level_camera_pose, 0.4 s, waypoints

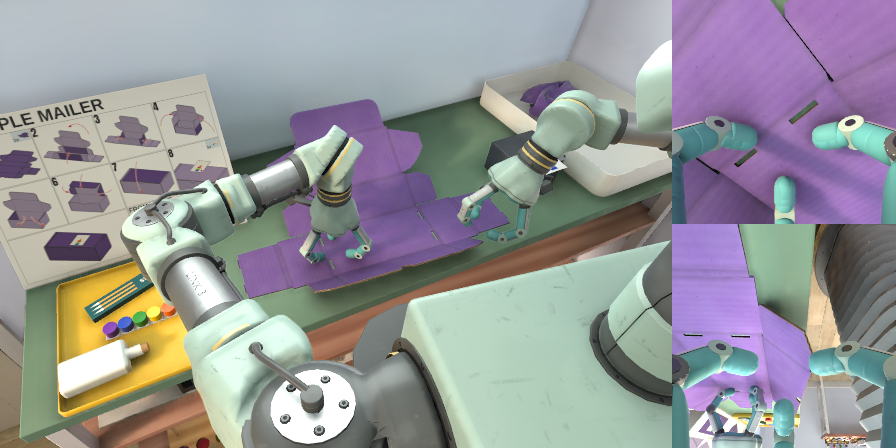R 263 593 557, -46 87 -15, -10 -22 -97, 45, tips 0 -31 133, 27 15 133, -26 15 133. L -1 661 554, 0 100 1, -14 -1 99, 49, tips 0 33 133, 28 -15 133, -28 -15 133. Base. Camera 665, 0 73 69, 100 0 0
R566648389454587485490478403045t500500500i500500500m500500500 L500665388500600501486499599049t500500500i500500500m500500500 B500500500

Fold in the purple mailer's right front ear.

R568659396451582471508471405045t500499501i500501500 L500667388500600500485500599048t500501502i501499502m499499502
